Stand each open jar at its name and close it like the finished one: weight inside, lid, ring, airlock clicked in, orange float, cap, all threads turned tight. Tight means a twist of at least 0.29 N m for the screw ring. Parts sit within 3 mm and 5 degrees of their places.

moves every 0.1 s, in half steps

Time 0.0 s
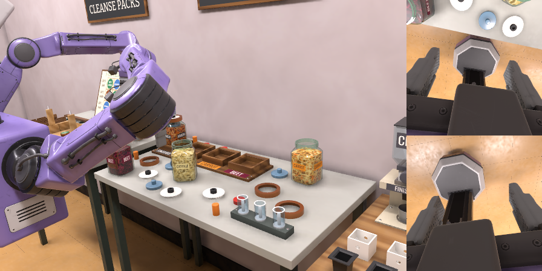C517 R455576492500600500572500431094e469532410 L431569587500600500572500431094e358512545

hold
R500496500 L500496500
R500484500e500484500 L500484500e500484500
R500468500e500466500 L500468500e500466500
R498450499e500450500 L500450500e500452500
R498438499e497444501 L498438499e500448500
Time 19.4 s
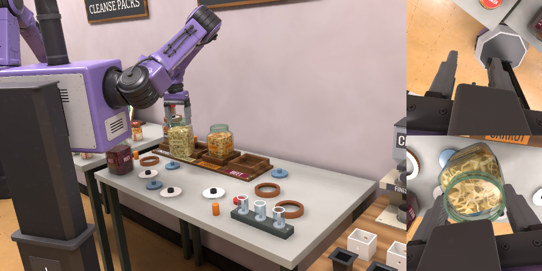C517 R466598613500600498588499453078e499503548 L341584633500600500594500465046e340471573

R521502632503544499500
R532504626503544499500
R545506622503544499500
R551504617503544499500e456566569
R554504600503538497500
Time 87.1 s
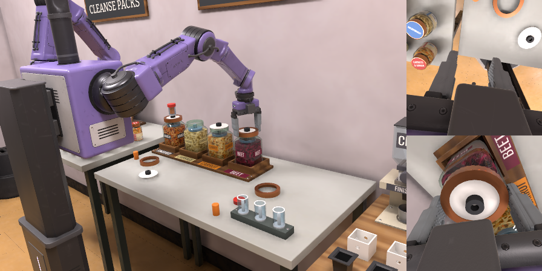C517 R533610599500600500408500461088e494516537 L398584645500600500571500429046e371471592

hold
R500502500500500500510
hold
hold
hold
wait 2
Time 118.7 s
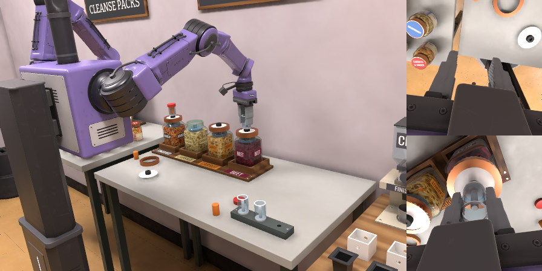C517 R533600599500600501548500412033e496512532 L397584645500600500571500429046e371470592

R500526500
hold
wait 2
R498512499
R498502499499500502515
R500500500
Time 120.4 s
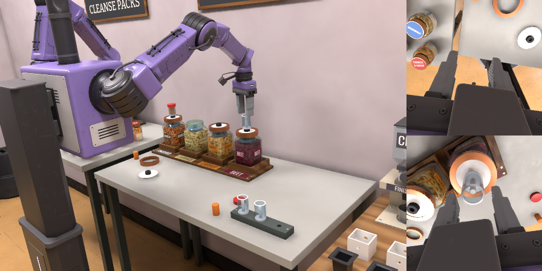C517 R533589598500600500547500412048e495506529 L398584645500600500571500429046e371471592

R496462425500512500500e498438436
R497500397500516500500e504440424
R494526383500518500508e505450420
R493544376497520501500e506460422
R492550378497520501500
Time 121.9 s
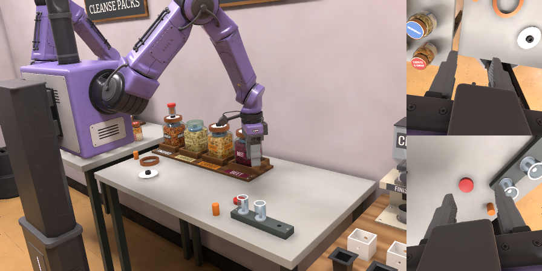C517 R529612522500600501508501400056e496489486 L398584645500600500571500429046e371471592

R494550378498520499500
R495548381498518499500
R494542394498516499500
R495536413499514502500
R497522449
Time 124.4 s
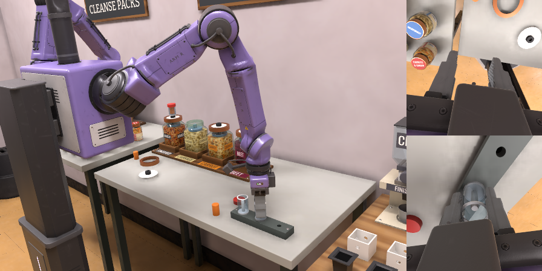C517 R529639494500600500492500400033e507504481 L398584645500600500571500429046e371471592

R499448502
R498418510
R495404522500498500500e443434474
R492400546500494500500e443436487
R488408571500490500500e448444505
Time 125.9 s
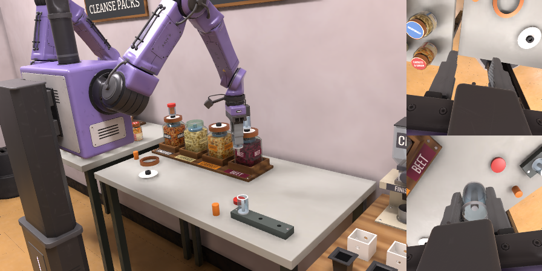C517 R519601552500600499517499401033e490485501 L398584645500600500571500429046e371471591

R480466622502484501500e499514556
R480466622502484501500e497516559
R478468621500484500500e494520562
R478468621501484498500
R478468621501484498500
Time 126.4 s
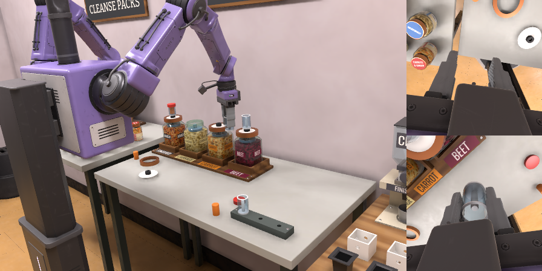C517 R514593579500600499529499404033e489489515 L398584645500600500571500429046e371471592

R480466622502486501500
R480468622502486501500
R481468620502484501500
R478468621503484499500
R478472621503484499500
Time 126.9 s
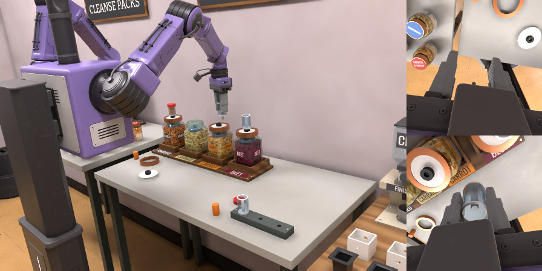C517 R510586603500600499539500408033e485497531 L398584645500600500571500429046e371471591

R479486619501486498500
R483506610500486500500
R488532582
R493550549503494499500
R498542521
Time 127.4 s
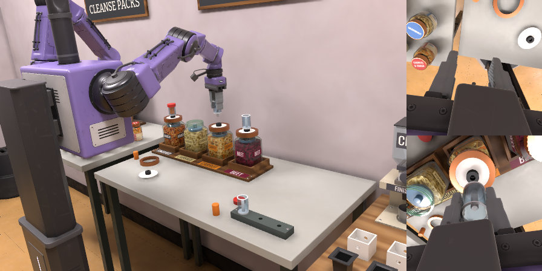C517 R506590626500600499547500412033e480516547 L398584646500600500571500429046e371471591

hold
hold
R501500498500500500500
hold
hold
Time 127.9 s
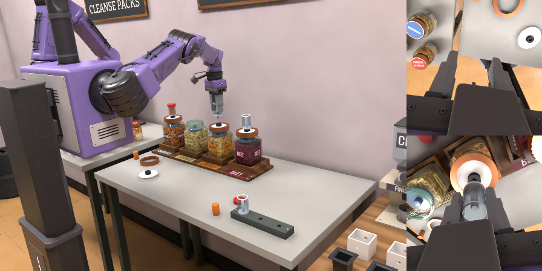C517 R506592626500600500548500412033e480518548 L398584645500600500571500429046e371471592

R502518501
R502536501
R502546501
R502542501
R500528500
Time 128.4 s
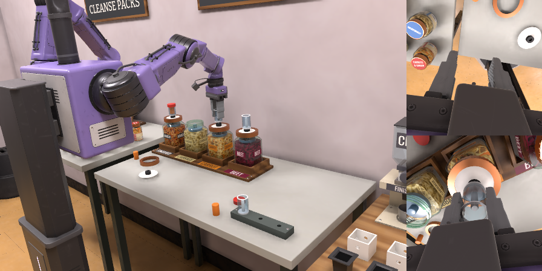C517 R507599626500600500548500412033e481522549 L398584645500600500571500429046e371471592

hold
hold
hold
R502506501
R503510499
R500516500
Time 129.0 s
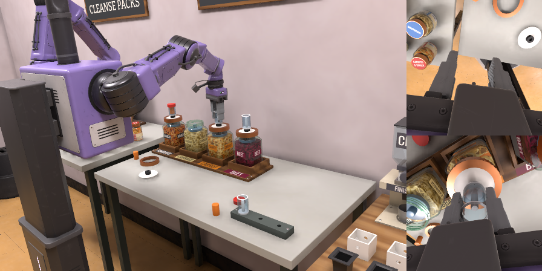C517 R507600626500600500548500412033e481523549 L398584645500600500571500429046e371471592

R500522500
R502528501
R502532501
hold
R502532501
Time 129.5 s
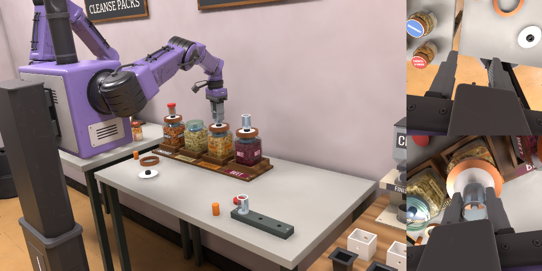C517 R507601626501600501547500412033e481523550 L397584645500600500571500429046e371471592

hold
hold
R502516501 L517522490
R502504501 L528540475
R502500501 L527538477e502506520
Le471502529
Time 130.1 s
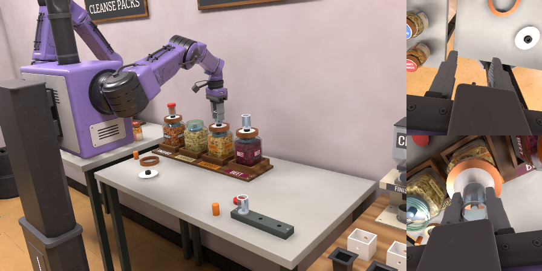C517 R507601626500600500548500412033e480522549 L401589641500600500571500429046e373472593

L503504497e447500539
Le441502538
R500500500499500502515 L505510493e456506538
L525538471e501512533
L543568449
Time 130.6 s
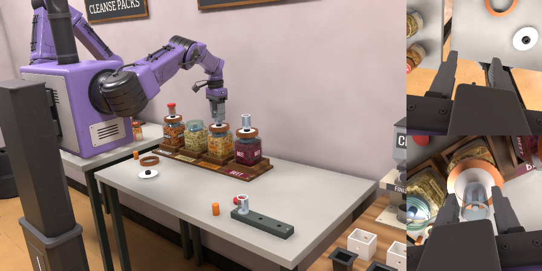C517 R507600626500600500548500412048e481523549 L403593639500600500571500429046e364473601

L552588431
R501494498500500500500 L554592427
R501472498 L555594425
R501446498 L554594427
R501426498 L554594427
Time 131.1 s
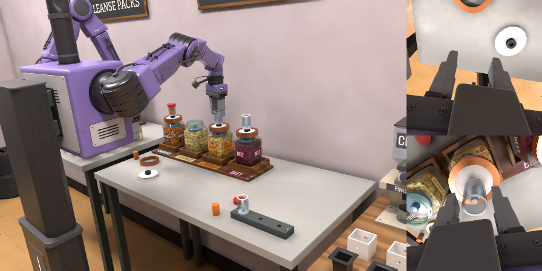C517 R507595626500600500548500412048e480520549 L415614623499600500571500429046e386480605

R509420489e508462482 L554592427
R528422468 L554592427
R549434445 L553590429
R568458424 L548578437
R575482412500500500503 L535560452
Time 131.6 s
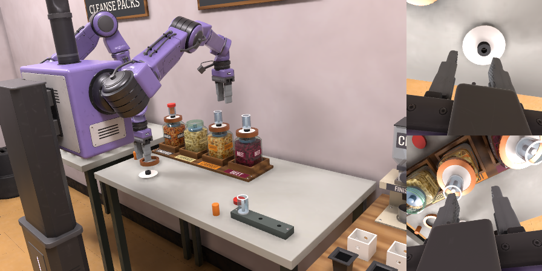C517 R516580616500600500548500412050e485509541 L427633608499600500571500429046e409495601

R580500407 L520534472
R581506408
R581506410e546484437
R581506408
R581508408
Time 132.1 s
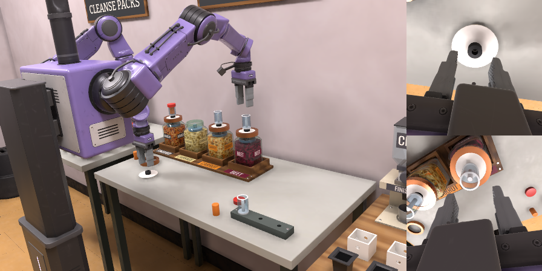C517 R534582595500600501548501412051e495503526 L429636605500600500571500429046e413499599

R582508406
R581508408
R581508408
R581506410e533512447
R579506414e531516450
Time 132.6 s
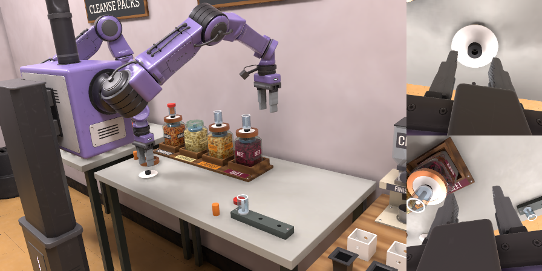C517 R553583575500600501548501412051e502503513 L429636605500600500571500429046e413499599

R568506424e526516459
R552506442e519514471
R529502467
R510500487498500499500
hold
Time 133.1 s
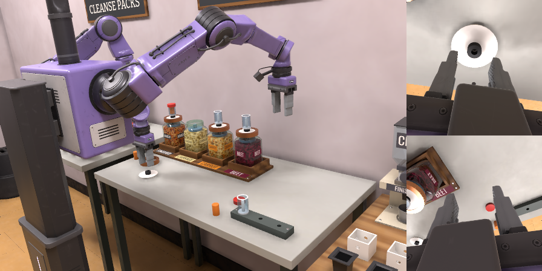C517 R562584565500600500548500412051e506505506 L429636605500600500571500429046e413499599

hold
hold
L500522500
L500542500
L500554500
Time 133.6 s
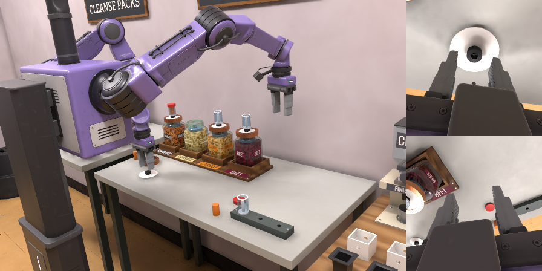C517 R561584565500600500548500412051e506505507 L429641605500600500571500429046e415502600

L500550500
L500532500
hold
hold
L498500499500500500470
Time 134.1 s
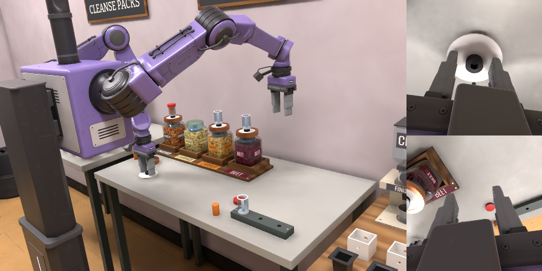C517 R561584565500600500548500412051e506505507 L429646605500600500571500429046e418508601

hold
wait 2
R500500500
hold
L500500500500500500490
hold
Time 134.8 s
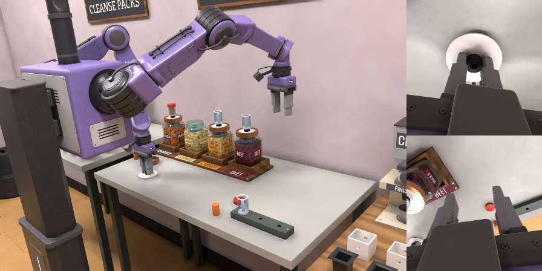C517 R561584565500600500548500412051e506505507 L429646605500600500571500429023e418508601

hold
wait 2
L502474501
L505446504
L514414514
L525400523500500500500
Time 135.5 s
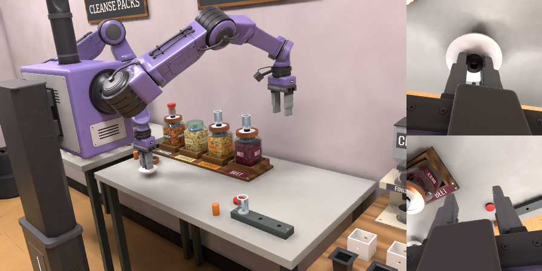C517 R562584565500600500548500412051e506505507 L430638606500600500571500429023e414501600

L539396536
L550402547
L562412558
L570422566
L576430568
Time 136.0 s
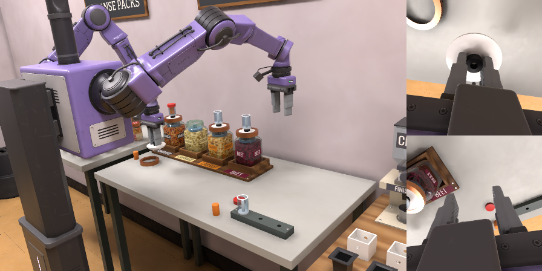C517 R561584565500600500548500412051e506505507 L441617617500600500571500429023e403489600

L577436571
L578438573
L578440573
L578442573
L580444574
